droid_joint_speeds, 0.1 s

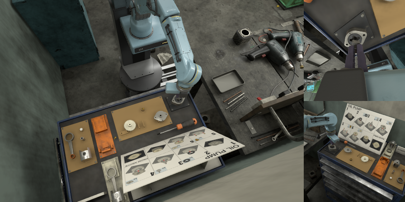R joints 2 42 2 69 -25 80 -1, 681 -14 70, 2 -2 -100, -37 -93 1, 6. Torso joints 525. Base. Camera 988 -299 874, -37 17 -91, 35 94 3

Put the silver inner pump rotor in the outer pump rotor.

[0.00, 0.00, 0.00, 0.03, 0.01, -0.04, 0.01, 1.00, 0.000, 0.000, 0.000, 0.00]
